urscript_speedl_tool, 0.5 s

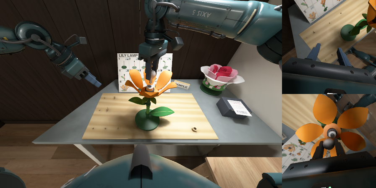R 42 200 341, -1 100 0, -62 -1 -79, 33. L -205 236 350, 36 89 30, 64 0 -77, 55. Base. Head 0 42. Camera 513, 0 67 74, 100 0 0

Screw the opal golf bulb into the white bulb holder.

speedl(in_tool([0.013, 0.029, 0.010, 0.01, -0.01, 0.00]), a=5) # right
rq_move(194) # right
speedl(in_tool([0.000, 0.000, 0.000, 0.00, 0.00, 0.00]), a=5) # left
rq_move(127) # left
set_base([0.000, 0.000, 0.000])
set_head([0.00, 0.00])
